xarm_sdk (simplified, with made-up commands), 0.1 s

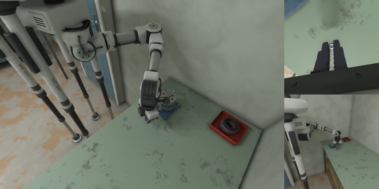R 625 -72 44, 1 0 -100, 79 -61 0, 9. Base. Camera 751 -406 624, -29 61 -74, 90 44 1
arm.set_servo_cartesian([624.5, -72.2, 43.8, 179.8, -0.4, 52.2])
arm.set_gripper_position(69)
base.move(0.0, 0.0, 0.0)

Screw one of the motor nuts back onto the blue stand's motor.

arm.set_servo_cartesian([633.6, -42.8, 81.6, 179.8, -0.4, 64.7])
arm.set_gripper_position(48)
base.move(0.1, 0.0, 0.0)
